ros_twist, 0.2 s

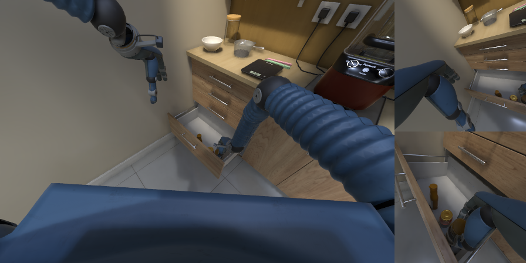R 655 -137 160, -10 23 -97, 97 -17 -14, 57, tips 26 33 198, 37 117 200, 7 116 200, -22 111 194. L 644 222 749, 0 0 -100, -100 0 0, 154, tips 27 17 196, 37 -167 198, 7 -168 200, -22 -169 194. Camera 96 6 1096, 63 4 -77, 6 -100 0

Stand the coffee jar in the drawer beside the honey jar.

right_twist: {linear: {x: 0.003, y: -0.002, z: 0.003}, angular: {x: 0.00, y: 0.00, z: 0.00}}
right_gripper: {position: 0.061}
right_thumb: {thumb_x: -0.009, thumb_y: -0.140, thumb_z: 0.026}
right_index: {index_x: 0.002, index_y: 0.101, index_z: 0.017}
right_middle: {middle_x: -0.001, middle_y: 0.050, middle_z: 0.013}
right_ring: {ring_x: 0.000, ring_y: 0.015, ring_z: 0.000}
left_twist: {linear: {x: 0.000, y: 0.000, z: 0.000}, angular: {x: 0.00, y: 0.00, z: 0.00}}
left_gripper: {position: 0.154}
left_thumb: {thumb_x: 0.000, thumb_y: 0.000, thumb_z: 0.000}
left_index: {index_x: 0.000, index_y: 0.000, index_z: 0.000}
left_middle: {middle_x: 0.000, middle_y: 0.000, middle_z: 0.000}
left_ring: {ring_x: 0.000, ring_y: 0.000, ring_z: 0.000}
